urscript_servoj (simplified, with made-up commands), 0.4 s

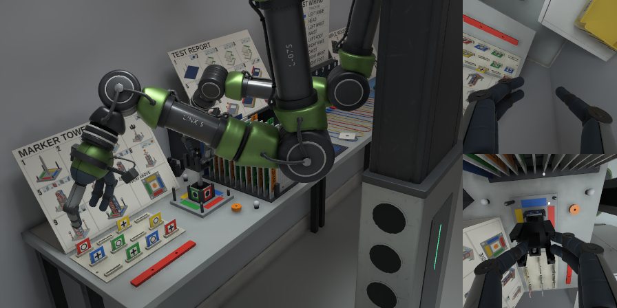R joints -30 3 96 -17 -64 -145, 494 0 147, -3 8 -100, -100 0 3, 29, tips 0 -23 144, 12 23 146, -12 23 146. L joints 37 -16 132 -33 -87 -107, 329 464 263, 29 10 -95, -34 94 0, 50, tips 0 34 145, 12 -33 147, -12 -32 147. Torso joints 845. Base. Camera -380 841 715, 60 -68 -43, -77 -64 -6
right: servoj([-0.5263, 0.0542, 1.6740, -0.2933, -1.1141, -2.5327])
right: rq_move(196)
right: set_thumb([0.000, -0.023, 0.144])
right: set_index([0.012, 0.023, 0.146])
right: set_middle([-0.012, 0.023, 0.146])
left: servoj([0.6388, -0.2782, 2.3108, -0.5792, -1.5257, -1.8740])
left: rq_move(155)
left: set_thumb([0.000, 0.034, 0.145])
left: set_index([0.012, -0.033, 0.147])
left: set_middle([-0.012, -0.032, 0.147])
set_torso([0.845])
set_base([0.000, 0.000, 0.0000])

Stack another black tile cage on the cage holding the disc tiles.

right: servoj([-0.5240, 0.0532, 1.5477, -0.3077, -0.9858, -2.4892])
right: rq_move(226)
right: set_thumb([0.000, -0.017, 0.143])
right: set_index([0.012, 0.018, 0.145])
right: set_middle([-0.012, 0.018, 0.145])
left: rq_move(154)
left: set_thumb([0.000, 0.033, 0.145])
left: set_middle([-0.012, -0.033, 0.147])
